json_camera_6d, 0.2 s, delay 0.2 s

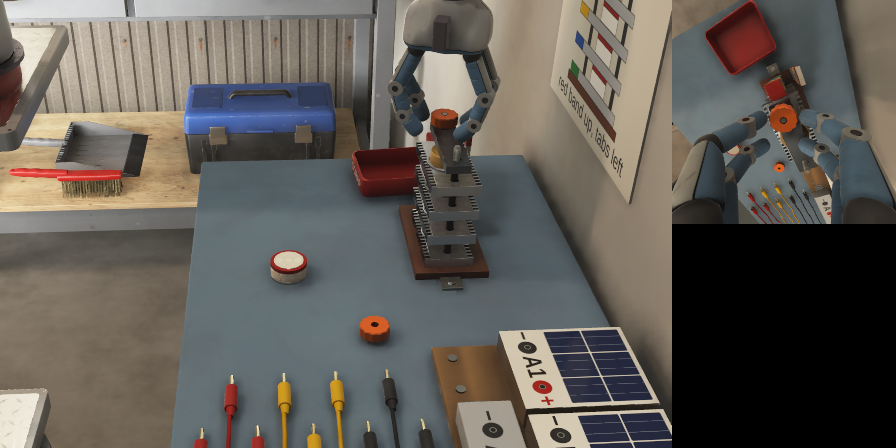R 121 -119 1027, 0 84 54, 95 16 -25, 35, tips 18 -26 146, 18 25 147, -18 25 146, -18 -25 146. Camera 1455, 1 -84 -54
{"arm": {"position": [0.121, -0.119, 1.027], "rotation": [0.298, -0.514, 0.804, 0.955, 0.164, -0.249], "gripper": 0.035, "thumb": [0.018, -0.026, 0.146], "index": [0.018, 0.025, 0.147], "middle": [-0.018, 0.025, 0.146], "ring": [-0.018, -0.025, 0.146]}}

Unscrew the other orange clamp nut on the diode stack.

{"arm": {"position": [0.109, -0.125, 1.037], "rotation": [0.961, -0.140, 0.237, 0.276, 0.522, -0.807], "gripper": 0.035, "thumb": [0.018, -0.026, 0.146], "index": [0.018, 0.025, 0.147], "middle": [-0.018, 0.025, 0.147], "ring": [-0.018, -0.024, 0.146]}}
